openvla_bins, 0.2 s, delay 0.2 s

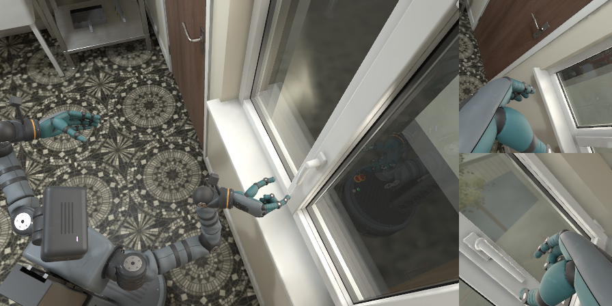R 143 107 1010, 84 -43 34, 55 68 -49, 36, tips 15 12 125, 15 82 126, 6 44 76, -10 40 66, -21 39 59. L -427 -75 1052, 94 29 17, -4 61 -79, 96, tips 15 12 123, 21 -106 124, 4 -106 125, -13 -107 122, -28 -104 102. Camera 2147, 8 -47 -88

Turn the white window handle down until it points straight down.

128 128 128 128 128 128 96 128 128 128 128 128 128 128 128 128 128 128 128 128 128 128 128 128 128 128 128 128 255 128 128 128 128 128 128 128 128 128 128 128 128 128 128 128
